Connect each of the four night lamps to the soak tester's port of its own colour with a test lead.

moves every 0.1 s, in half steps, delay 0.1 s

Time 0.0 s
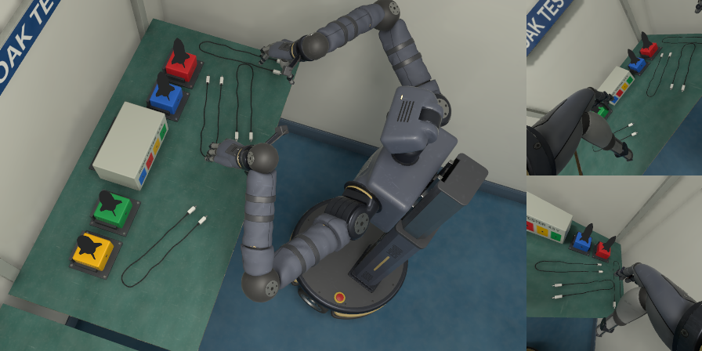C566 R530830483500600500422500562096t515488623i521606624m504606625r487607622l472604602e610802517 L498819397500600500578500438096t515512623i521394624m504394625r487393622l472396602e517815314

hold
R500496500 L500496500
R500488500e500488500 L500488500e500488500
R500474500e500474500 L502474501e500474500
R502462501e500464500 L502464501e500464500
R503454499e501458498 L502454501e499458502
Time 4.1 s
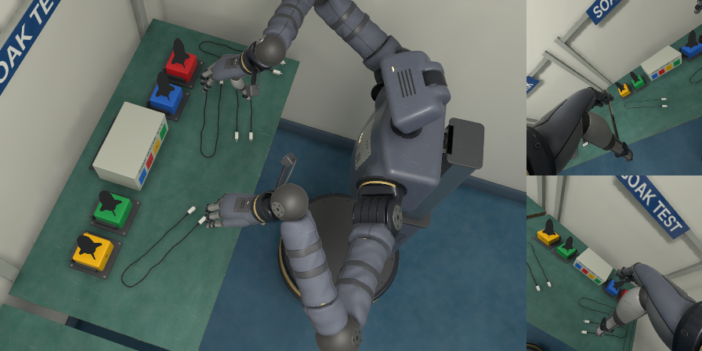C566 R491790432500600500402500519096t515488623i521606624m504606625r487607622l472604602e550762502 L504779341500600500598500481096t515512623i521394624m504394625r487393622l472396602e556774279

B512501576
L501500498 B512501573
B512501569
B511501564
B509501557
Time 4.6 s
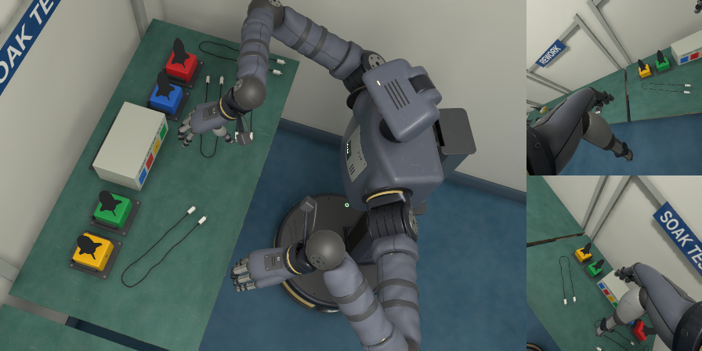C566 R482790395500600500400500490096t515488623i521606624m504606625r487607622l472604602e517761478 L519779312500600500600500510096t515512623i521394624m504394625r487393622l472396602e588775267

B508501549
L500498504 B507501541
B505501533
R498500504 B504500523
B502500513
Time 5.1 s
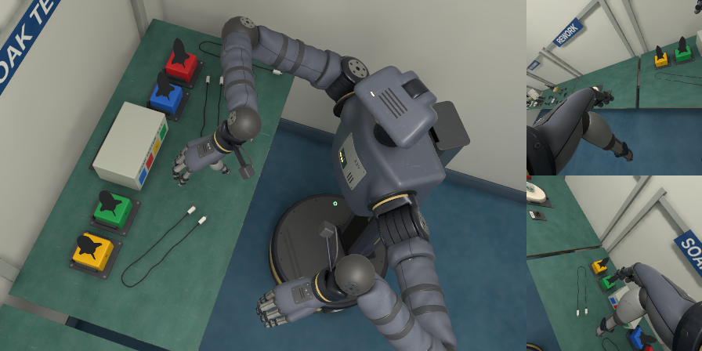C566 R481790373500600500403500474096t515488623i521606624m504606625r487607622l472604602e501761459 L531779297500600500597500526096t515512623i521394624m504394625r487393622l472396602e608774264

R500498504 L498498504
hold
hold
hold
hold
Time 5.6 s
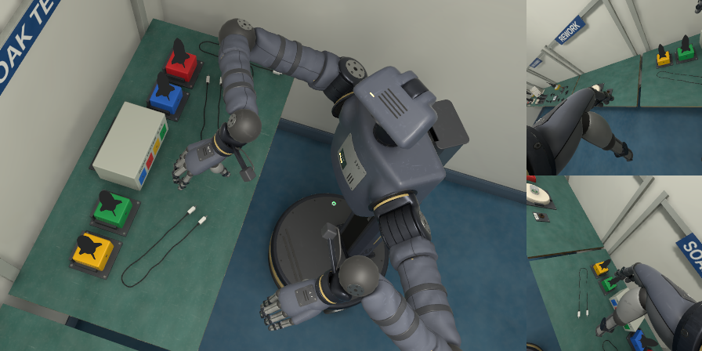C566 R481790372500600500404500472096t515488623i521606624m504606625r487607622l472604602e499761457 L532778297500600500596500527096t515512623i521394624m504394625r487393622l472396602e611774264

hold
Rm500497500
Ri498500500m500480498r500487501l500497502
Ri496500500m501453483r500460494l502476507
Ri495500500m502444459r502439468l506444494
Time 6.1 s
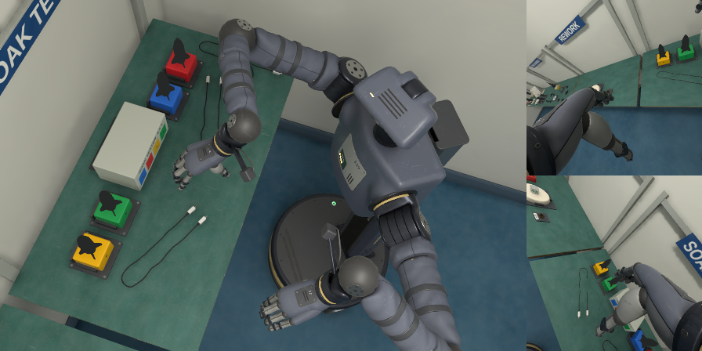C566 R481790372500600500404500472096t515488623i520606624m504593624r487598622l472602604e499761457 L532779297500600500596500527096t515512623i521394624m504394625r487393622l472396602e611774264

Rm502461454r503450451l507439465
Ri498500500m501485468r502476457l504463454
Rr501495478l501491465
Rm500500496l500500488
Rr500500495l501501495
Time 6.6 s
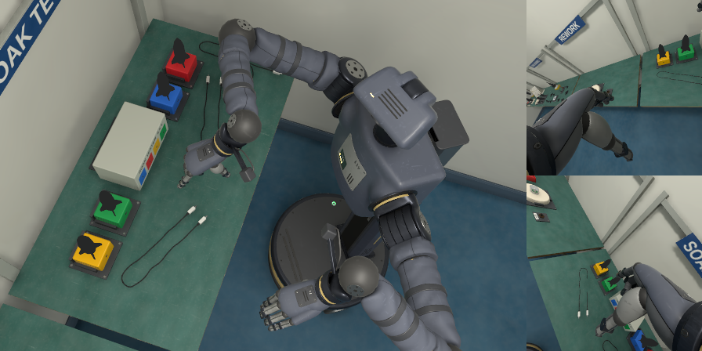C566 R481790372500600500404500472071t515488623i516605624m506544575r490540571l478538563e499761457 L532779297500600500596500527096t515512623i521394624m504394625r487393622l472396602e611774264

Rr500501496
R503502499498498499500r500500498
R504506495499496497500r500500499
R505510493498494495500r500500499e493516497
R508514491497492492500e489524495
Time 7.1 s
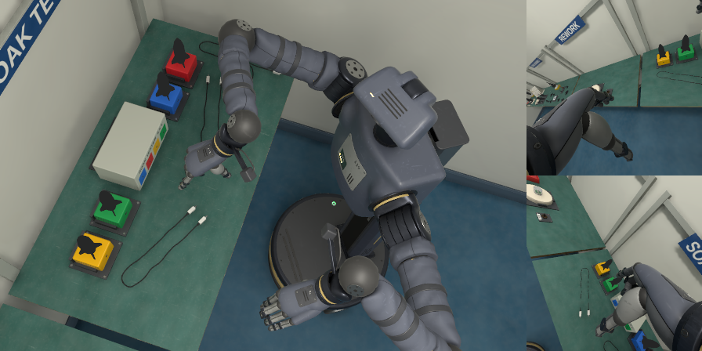C566 R481790371501600499404501471072t515488623i515605624m506544574r490540567l479539560e499762457 L532779297500600500596500527096t515512623i521394624m504394625r487393622l472396602e611774264

R511516489495490491500e488528497
R514518488495488491500e487534499
R514522487494486489500e486540496
R517524486491484485500e486546498
R517524486489484485500e486552498
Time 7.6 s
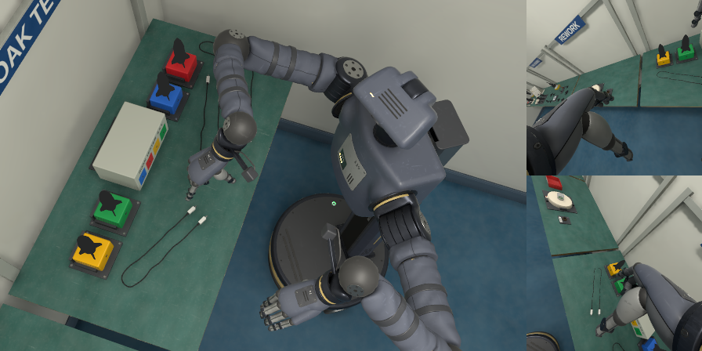C566 R485796367511599495409508460072t515488623i515605624m506544574r490540566l479539560e496771457 L532779297500600500596500527096t515512623i521394624m504394625r487393622l472396602e611774264

R517524486487482484500e486558496
R519524486486482483500e488562497
R518524488486482483500e490568502
R517524492484482482500e493574501
R516524494480482481500e496582505 Le500500500
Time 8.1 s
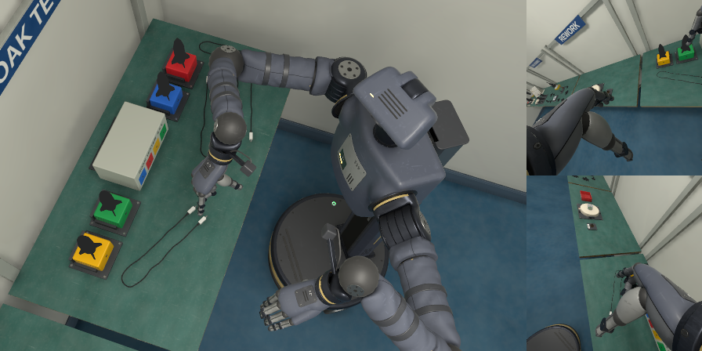C566 R491802363529595486419516443072t515488623i515605624m506544574r490540566l479539560e492787456 L532779297500600500596500527096t515512623i521394624m504394625r487393622l472396602e611774264

R512524497477484482500e501584507
R508522501476486481500e507588509
R504522506476488481500e513592505
R500524511473490482500e520596509
R496526516472492484500e527596514
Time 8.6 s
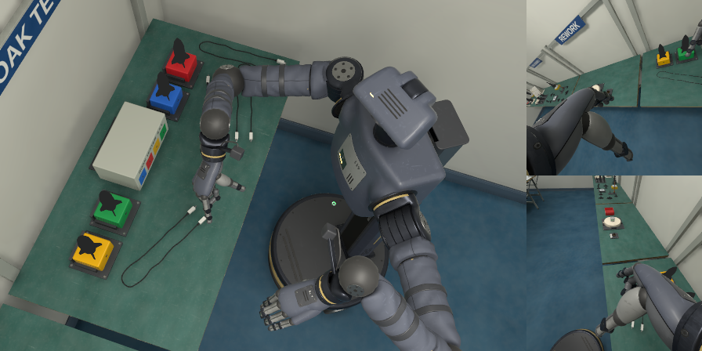C566 R494808363546585473430516430072t515488623i515605624m506544574r490540566l479539560e493811458 L532778297500600500596500527096t515512623i521394624m504394625r487393622l472396602e611774264

R489528521472496484500e534594517
R484532528472500484500e542592520
R481536535471504486500e549590523
R477540543473506486500e557588524
R477544549474510489500e563584525
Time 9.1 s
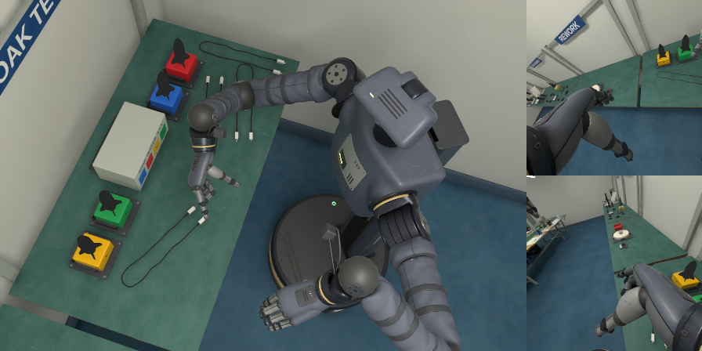C566 R490817370559565451433505426072t515488623i515605624m506544574r490540566l479539560e504837463 L532779297500600500596500527096t515512623i521394624m504394625r487393622l472396602e611774264

R475550554476514490500e571580526
R473556563480516491500e577572529
R476562570483518493500e581564530
R479566576485522494500e586558532
R483570582487524495500e590550534
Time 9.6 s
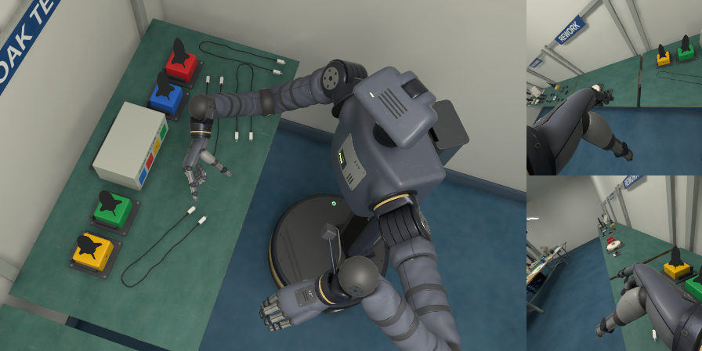C566 R483831387554548431422497437072t515488623i515606624m506544574r490540566l479539560e524858471 L532779297500600500596500527096t515512623i521394624m504394625r487393622l472396602e611774264

R488572589493524497500e592542535
R494574591497526497500e592532535
R499572593499526497500e594524536
R506572598503526499500e592516535
R512568599506524501500e591508532
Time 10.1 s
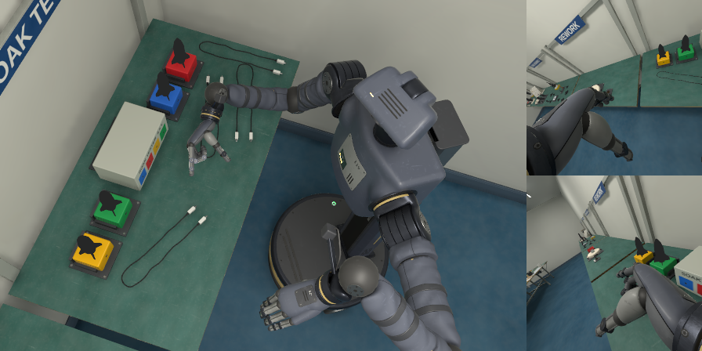C566 R480851412536543417409496459072t515488623i515606624m506544574r490540566l479539560e550869481 L532779297500600500596500527096t515512623i521394624m504394625r487393622l472396602e611774264

R519564599511524500500e587502531
R523560599513522501500e584496532
R526554596513520501500e581490530
R530548593515520500500e575484528
R533542590517518501500e571480526
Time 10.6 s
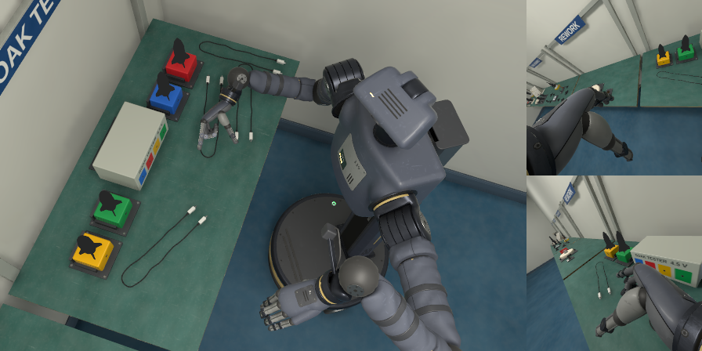C566 R485868439517552416402499480072t515488623i515606624m506544574r490540566l479539560e574869490 L532778297500600500596500527096t515512623i521394624m504394625r487393622l472396602e611774264

R533534586517516501500e565478526
R533528580517514501500e560476523
R534524573517510501500e554474521
R532520568517510501500e547474518
R530514563517508501500e543476516
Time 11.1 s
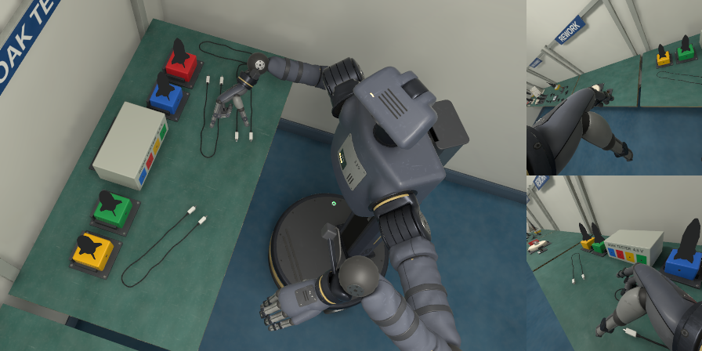C566 R494877463505565424400500493072t515488623i515606624m506544574r490540566l479539560e592863496 L532778297500600500596500527096t515512623i521394624m504394625r487393622l472396602e611774264

R527510553515506500500e537476516
R524508545513506499500e531478513
R520506539511504500500e527482509
R517502531509504499500e521484507
R513502525507504499500e515486506
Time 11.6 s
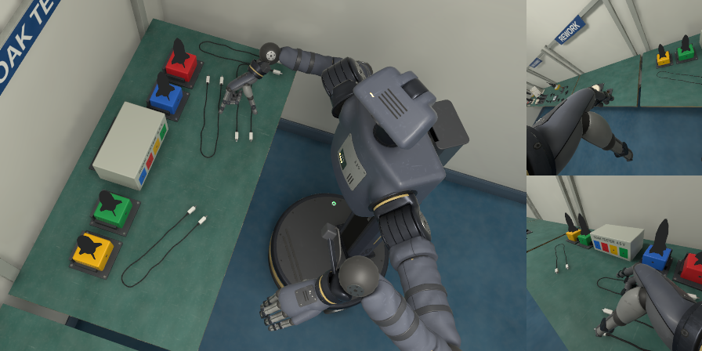C566 R501880476500574433400500499072t515488623i515606624m506544574r490540566l479539560e602857500 L532779297500600500596500527096t515512623i521394624m504394625r487393622l472396602e611774264

R508502517504502500500
R505500509
hold
hold
R501504498t500501500i500499500
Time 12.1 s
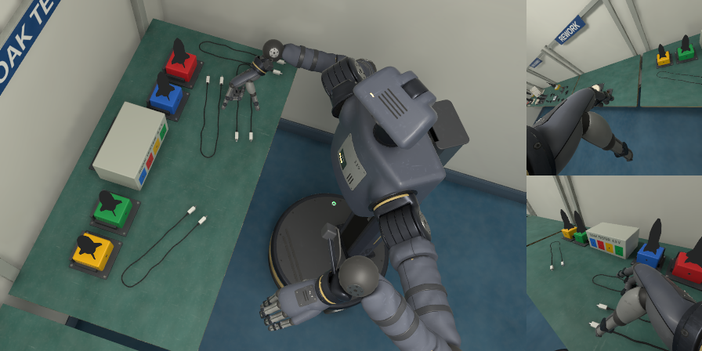C566 R503880480500576435400500501072t515488623i515606624m506544574r490540566l479539560e605855501 L532779297500600500596500527096t515512623i521394624m504394625r487393622l472396602e611774264

R508518492t500509502i500491502
R519536486t500512501i500488501
R528552481502500501500t500515501i500485501
R532560477t500511500i500488500
R533562475t500511500i500488500
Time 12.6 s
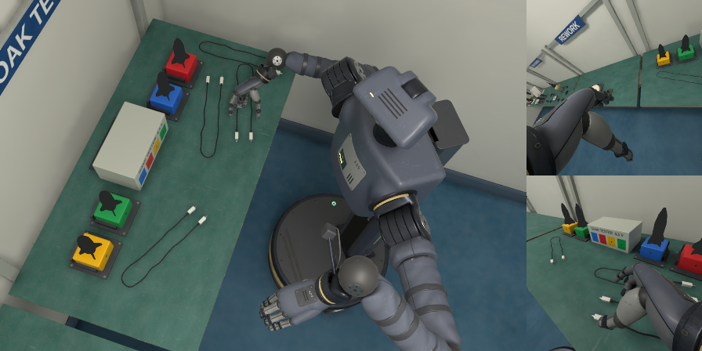C566 R507889476500577436400500501050t515502625i516590625m506544574r490540566l479539560e609856496 L532779297500600500596500527096t515512623i521394624m504394625r487393622l472396602e611774264

R532562477t500512500i500488500
R527552483t500512500i500488500
R519538486t500510500i500495500
R510520491t500498500
Rt501509499i501487498m500500499r500500498l500500499
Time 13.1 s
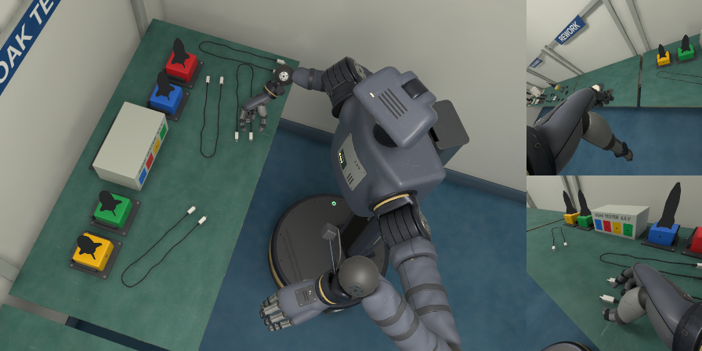C566 R514903471499577436400500501026t515518625i516575626m506544574r490540566l479539560e615858488 L532779297500600500596500527096t515512623i521394624m504394625r487393622l472396602e611774264

Rt500502500i500498500m500499500r500500499l500500499
Rt500512498i500490498m500500499
Rt499499500i499505501m500500501r500500501l500500501
hold
hold
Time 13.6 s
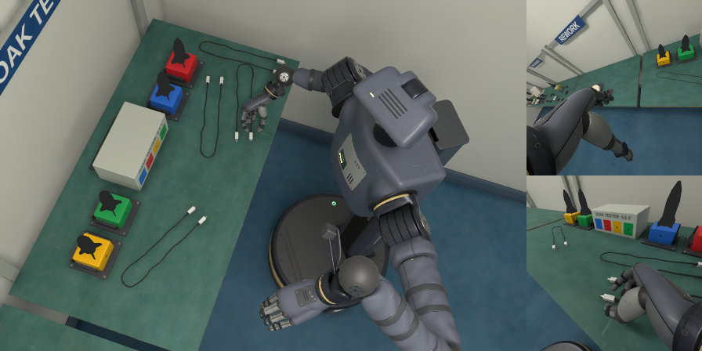C566 R514903471500577436400500501018t515524624i516570625m506543574r490540566l479539559e615858487 L532779297500600500596500527096t515512623i521394624m504394625r487393622l472396602e611774264

R496512498500498500500t500501500i500499500
R491524496t501513498i501486497m500500498r500500499l500500499
R489528495500498500500t500503500i499496500m500500499r500501500l501500500
R491526496t501510498i501490498r500500499l500500499
R494520498t502522492i503479492m500500497r500500497l500500498
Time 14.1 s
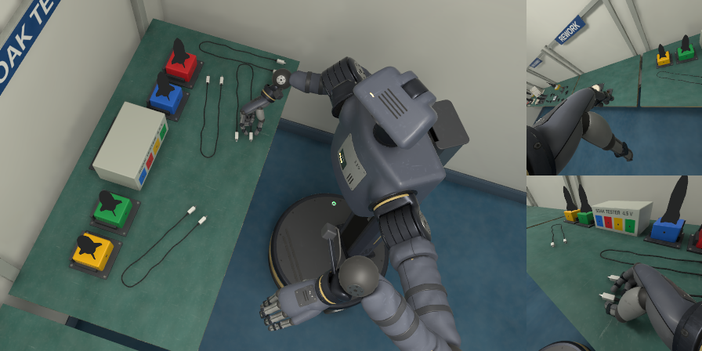C566 R513908470501577436400500499011t515528624i515565625m506543573r490540566l479539559e613860487 L532779297500600500596500527096t515512623i521394624m504394625r487393622l472396602e611774264

R499514497t499503500i500497500m500500501r500500499l501500500
R501512498t498502500i500498500m500500497r500500498l501501498
Rt497493502i499507502m500500497r500500497l501501497
Rt497492502i499509502m500500497
Rm500501500r500501500l500499500
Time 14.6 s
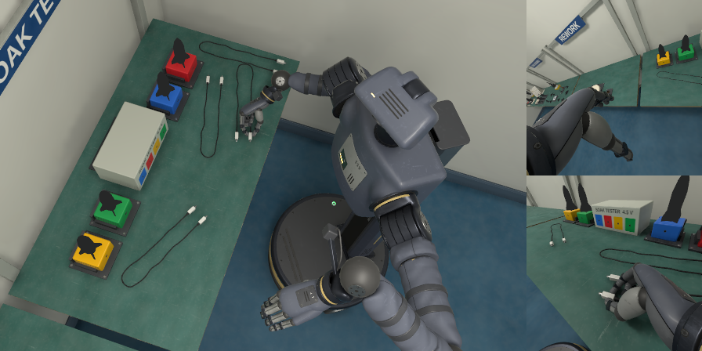C566 R512909470500577436400499499002t518534622i517558623m506543570r490540562l479540556e612861487 L533779296500600500596500527096t515512623i521394624m504394625r487393622l472396602e611774264

Rm500500502
hold
Rt496495501i499504502m500500502r500500502l500500502
R501508498499504497500t497505499i500495499m500501500r500500501l500501500
R500504496499508497500t499516495i502485495m500500497r500500498l500501498
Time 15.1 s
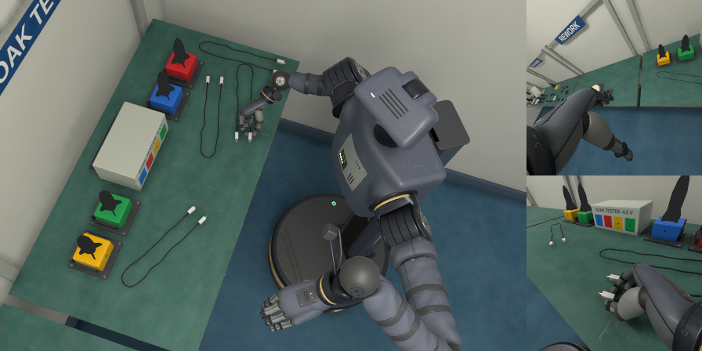C566 R512909470500577436400499499003t519533623i517559623m506543572r490541563l479539557e612861487 L533779296500600500596500527096t515512623i521394624m504394625r487393622l472396602e611774264

R500502496501508498500t501525490i504478490
Rm500500497r500500497l501501498
Rt501525489i504477489m500500497r500500497l501501498
Rt501525489m500500497l500501498
Rm500500497r500500497l500500498
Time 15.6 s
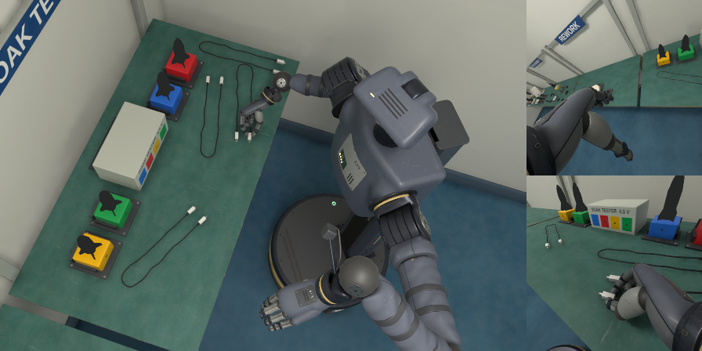C566 R512909470498577436400500504000t518535622i516556623m506544568r490541560l479541555e613861485 L532779297500600500596500527096t515512623i521394624m504394625r487393622l472396602e611774264

R501498498t501525489i504476488m500500497l500500498
R498480499
R495456502499502497500t501522491i503479490m500501498r499501498l500501498
R480446511498510490500t501514495i503486495m500501498
R461448520494518482500t500508498i501492498
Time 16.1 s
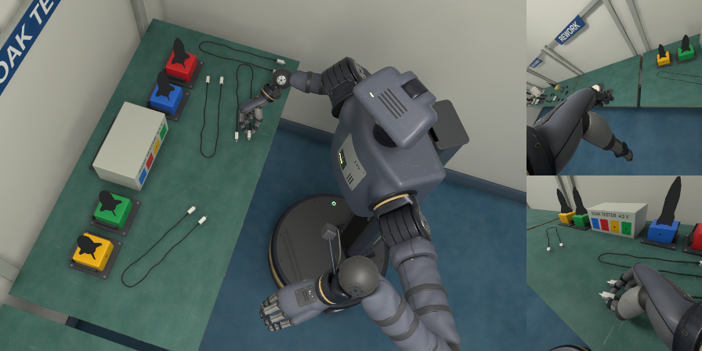C566 R511903470498576435400503505000t517536622i516557623m507545563r490541557l478541551e614860486 L532779297500600500596500527096t515512623i521394624m504394625r487393622l472396602e611774264

R444458528493528480500i501491497r500502499
R434468533493538480500
R438484532493546486500t501512497i502488496
R446496529496552494500t501514496i502487496e472534460
R450500524497552497500t502517494i503484494
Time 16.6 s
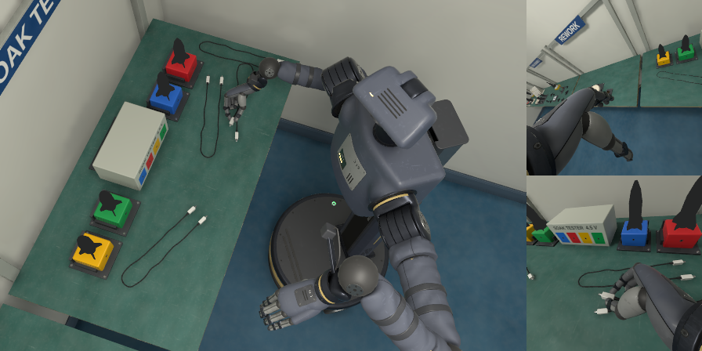C566 R496894477490573433407518533001t517535623i516557624m507545562r490543556l478542551e603863491 L532778297500600500596500527096t515512623i521394624m504394625r487393622l472396602e611774264

R451500523497552497500t502520493i504481492
R451504523497552497500t502522491i504478490e470528459
R449504522499552497500t503525489i502475487e467520475
R449502524499552497500t505522490e462518482
R451502523496554498500t507524489e454518480
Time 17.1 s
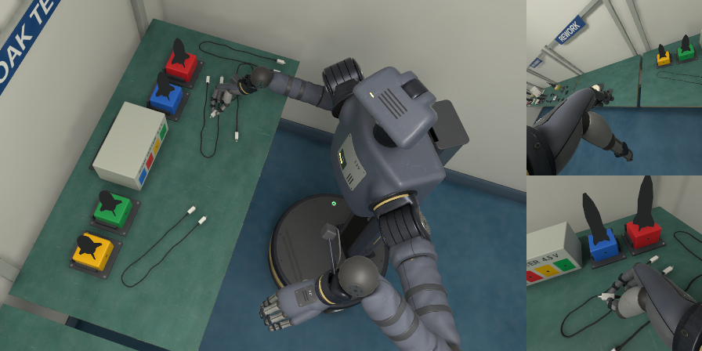C566 R480895485458572445439522576000t515536623i517557625m507545562r490543556l478542551e594871480 L532779297500600500596500527096t515512623i521394624m504394625r487393622l472396602e611774264

R451502523496554498500t504522491i504478490e448516480
R449504522499552497500t502525489i505476488e440514483
R455508518499552497500t501527487i505473486e440512483
R462512512499552497500e445510481
R466514507500552500500t500520492i504479491e445506481
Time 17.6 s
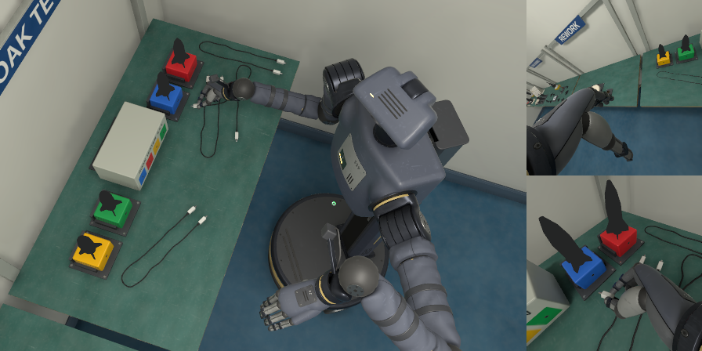C566 R467896491439572467479525595000t519536623i516556624m507545562r490543556l478542551e580875475 L532779297500600500596500527096t515512623i521394624m504394625r487393622l472396602e611774264

R470512505502552501500t499512496i502487495e443506471
R475512502500546500500t499510497i502488496e444502478
R478512501500540500500t500512496i503486494e450498485
R483510504500530500500t500511496i502488495e459498489
R488506503500520500500e471498492
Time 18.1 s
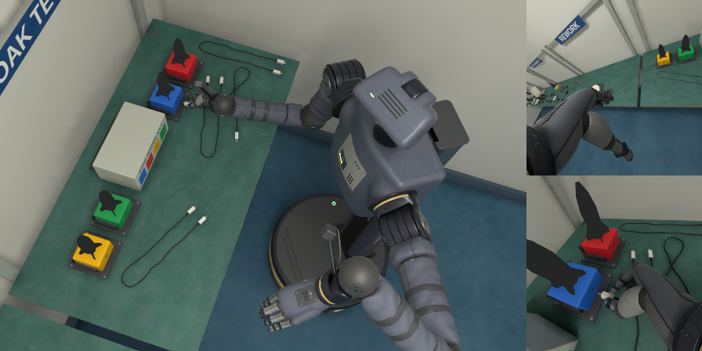C566 R458899493431572500525525594001t518535624i517557625m507545562r490543556l478542551e565876469 L532779297500600500596500527096t515512623i521394624m504394625r487393622l472396602e611774264

R495502502500510500500e484498497
hold
hold
R500500500500500500500
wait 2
R496500505501496503500
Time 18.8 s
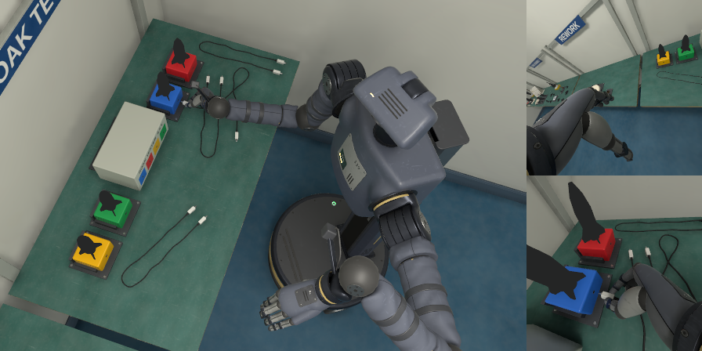C566 R457900494431572504532525592001t518535624i517557624m507545562r490543556l478542551e561876468 L532779297500600500596500527096t515512623i521394624m504394625r487393622l472396602e611774264

R492500508502492505500
R495500507502494505500
R496500505
R494500504495498502500
R492500503490500502500
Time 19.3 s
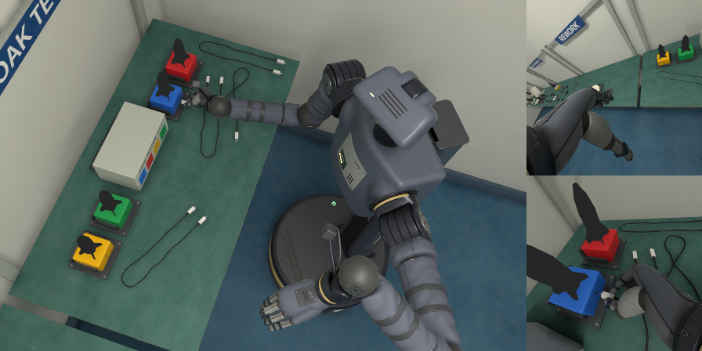C566 R456900495428570503527525593001t518535624i517557624m507545562r490543556l478542551e562876470 L532778297500600500596500527096t515512623i521394624m504394625r487393622l472396602e611774264

R491500505482500506500
R491500505475500509500
R493500506470500509500
R493500506473500508500t502514495i502485494
R494500504482500506500t503517493i503482492
